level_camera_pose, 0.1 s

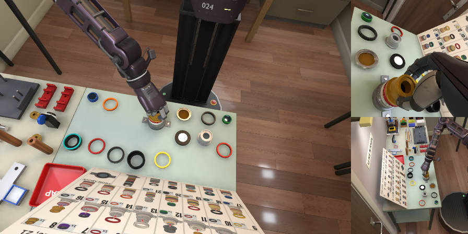R -20 531 291, 0 100 0, 70 0 -72, 35, tips 11 14 104, 20 63 105, 5 62 105, -9 35 47, -18 35 43. Base. Camera 621, 7 89 45, 100 -8 0
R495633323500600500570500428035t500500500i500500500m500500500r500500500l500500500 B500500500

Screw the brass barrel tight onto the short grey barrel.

R495633323500600501535501406021t504519496i499492498m500491498
